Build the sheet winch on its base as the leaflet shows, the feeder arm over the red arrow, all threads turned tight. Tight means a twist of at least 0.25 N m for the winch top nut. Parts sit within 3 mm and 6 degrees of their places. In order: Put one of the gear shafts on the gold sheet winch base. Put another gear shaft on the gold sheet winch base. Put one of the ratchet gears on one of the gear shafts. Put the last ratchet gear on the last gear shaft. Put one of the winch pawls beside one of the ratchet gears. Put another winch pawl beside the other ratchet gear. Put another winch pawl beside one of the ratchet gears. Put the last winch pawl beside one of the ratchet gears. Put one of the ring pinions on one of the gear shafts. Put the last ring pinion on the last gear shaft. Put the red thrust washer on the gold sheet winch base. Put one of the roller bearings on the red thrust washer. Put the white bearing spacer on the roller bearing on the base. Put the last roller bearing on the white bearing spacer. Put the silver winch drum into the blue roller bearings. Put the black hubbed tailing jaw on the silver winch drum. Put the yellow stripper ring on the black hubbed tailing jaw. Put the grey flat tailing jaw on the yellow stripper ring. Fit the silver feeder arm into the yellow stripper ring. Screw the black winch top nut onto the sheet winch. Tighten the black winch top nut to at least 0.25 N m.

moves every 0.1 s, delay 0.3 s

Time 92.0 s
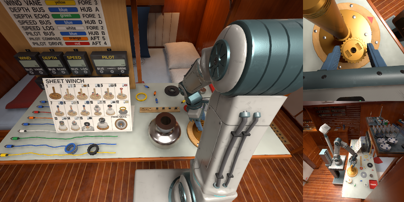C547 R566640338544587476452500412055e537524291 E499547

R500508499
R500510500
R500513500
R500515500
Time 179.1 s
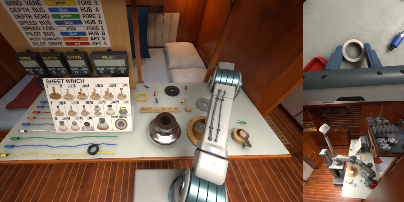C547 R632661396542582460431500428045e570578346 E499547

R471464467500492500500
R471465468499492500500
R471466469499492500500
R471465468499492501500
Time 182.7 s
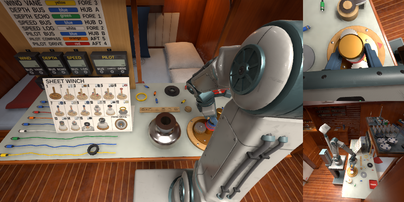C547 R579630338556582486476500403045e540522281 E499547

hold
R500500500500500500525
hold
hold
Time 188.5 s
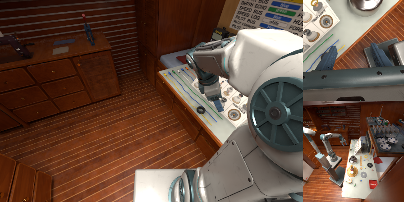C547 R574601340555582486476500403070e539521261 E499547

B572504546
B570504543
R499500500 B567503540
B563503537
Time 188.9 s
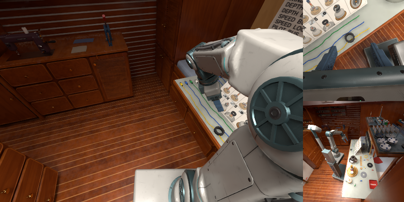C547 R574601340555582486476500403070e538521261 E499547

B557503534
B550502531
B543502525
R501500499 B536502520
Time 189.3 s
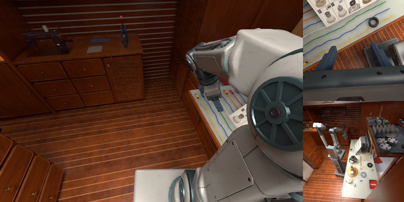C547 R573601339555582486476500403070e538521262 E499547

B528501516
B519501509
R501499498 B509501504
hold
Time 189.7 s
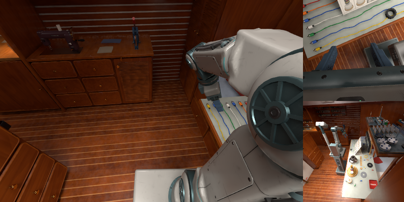C547 R574602340556582486476500403070e538521263 E499547

hold
hold
hold
B500500500 E498500
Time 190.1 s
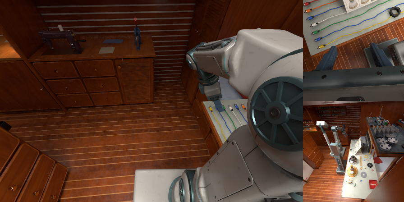C547 R574601339556582486476500403070e538521265 E499547

E484499
E460498
E428497
E396495
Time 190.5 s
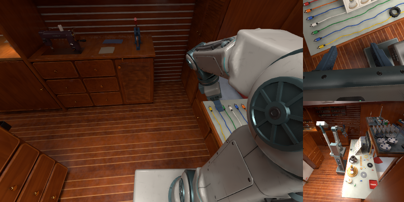C547 R573601340556582487477500403070e538521265 E499547

E369494
E349493
E338492
E335492
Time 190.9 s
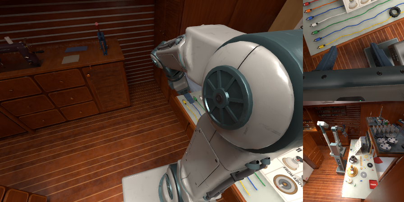C546 R537602356557582504507500400070e526521274 E481546

E342492
E358493
E382495
E412496
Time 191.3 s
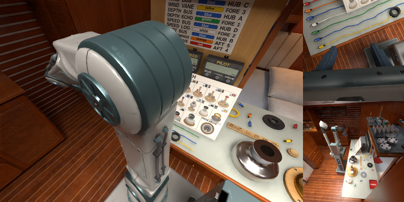C545 R461602354545582535561500421070e497521280 E448545

E446498
hold
hold
hold
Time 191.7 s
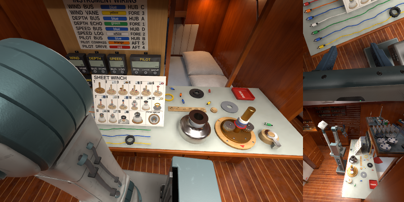C543 R400603311519582554594500467070e471522269 E415543

hold
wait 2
R497506516501502500496
R495512533502504499500
R492517546503506499500
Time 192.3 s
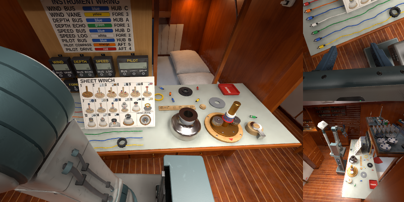C543 R395603305516582555596500473070e468522267 E411543

R492517549503507499500
R492517550503507499500
R491518550503506499500
R491519551503506499500
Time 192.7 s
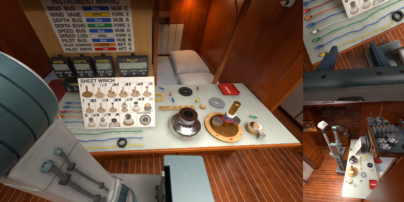C543 R393607317519581556595500468066e461522269 E411543

R492518550504506499500
R492518550504506499500
R491518550503507499500
R491518551503507499500
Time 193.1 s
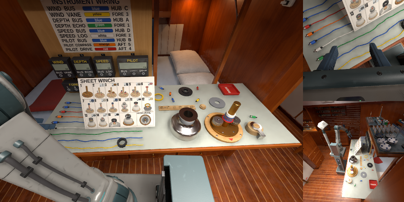C543 R390615338527578557591499459066e446525275 E411543

R491518551503506499500
R492518550504506498500
R492518550504506498500
R491518550503506499500
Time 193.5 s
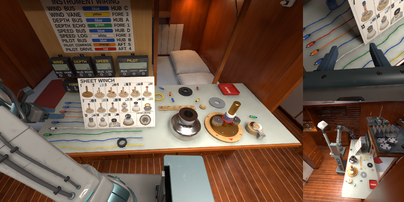C543 R387622359534575557586499450066e430532283 E411543

R492518550503507499500
R493518550503506499500
R495519548503506498500
R500518543502504499500
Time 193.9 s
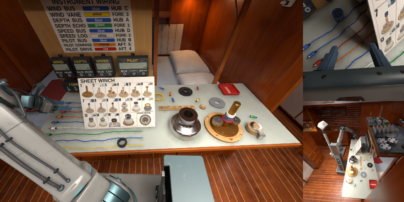C543 R384630379541571557581499442066e416543295 E411543

R504518537502503499500
R509517531
R511517526501501500500
R514517524
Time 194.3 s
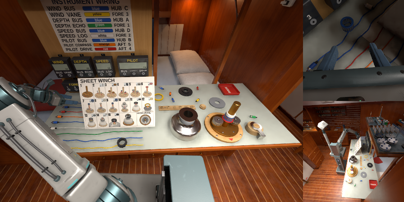C543 R382638399548568555576499435066e407557308 E411543

R516517522
R516516519500500500500
R514513516
R508508509
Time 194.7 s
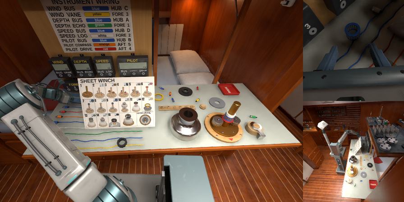C543 R386645411550567555574500433066e405565316 E411543

R503503503
hold
hold
R506507508
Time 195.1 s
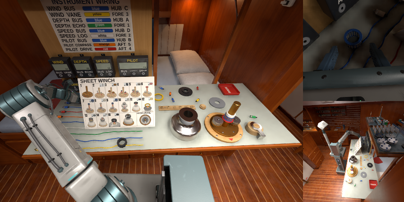C543 R392651417550567555574500433066e406569321 E411543

R513515515
R515518517
R513516515
R511514513
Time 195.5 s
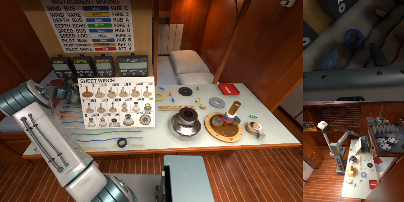C543 R393652419550567555575500433066e406569322 E411543

R511513511
R507508507
hold
hold
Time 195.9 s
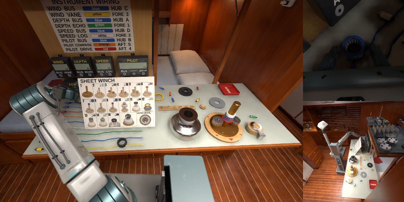C543 R398659425550567555574500433066e407574327 E411543

hold
hold
R500500500500500500460
R500500500500500500460
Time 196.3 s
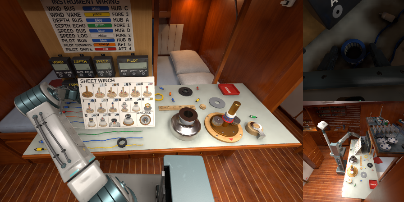C543 R400661427550567555574500433066e407576328 E411543

R500500500500500500460
R500500500500500500490
R499495498500500500490
R496485495500500500490
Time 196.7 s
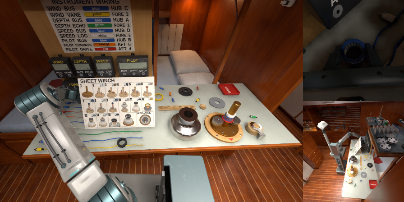C543 R400661427550567555575500433049e407576328 E411543

R489477488
R482474480
R476475474
R474473471
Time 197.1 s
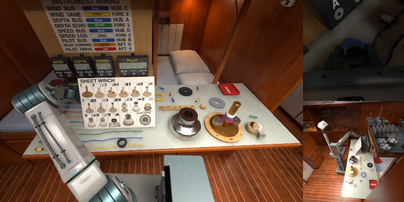C543 R399657425550567555575500433049e408574327 E411543

R474471469
R474469467500501500500
R479468464500502500500
R487466462500503500500
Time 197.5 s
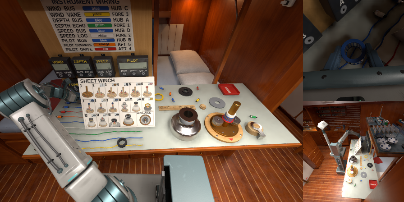C543 R389646415549567555575500433049e406567319 E411543

R498465460500504500500
R508465459500505500500
R514466459500506499500
R516466459500506499500
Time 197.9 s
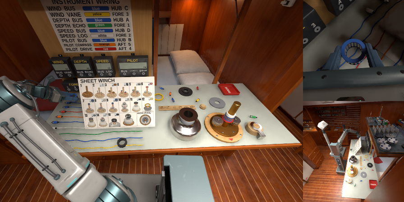C543 R382632399551567554573500431049e406559309 E411543

R515467460500506500500
R514469462499506500500
R513473467499506500500
R510479475500505499500
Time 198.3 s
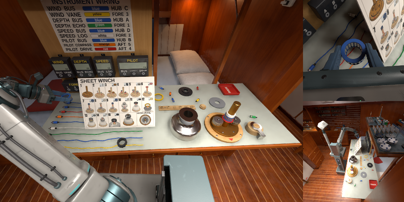C543 R387618382555567550567500426049e413546298 E411543

R507486484
R503494493
hold
hold
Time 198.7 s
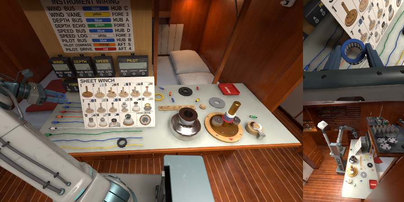C543 R391608370558567546562500422049e420538290 E411543

hold
B498500500
B491500500
B482500500
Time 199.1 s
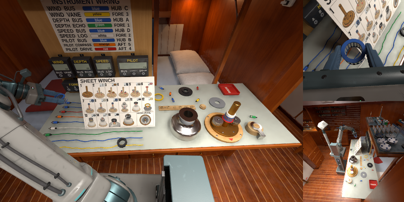C543 R391607369559567546562500421049e421537289 E411543

B471500500
B462500500
B454500501
B447500501
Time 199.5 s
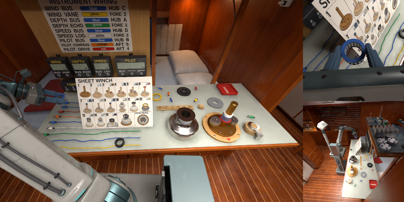C543 R392607369559567546562500421049e420537289 E411543

B440500501
B434500500
B431500500
B429500500
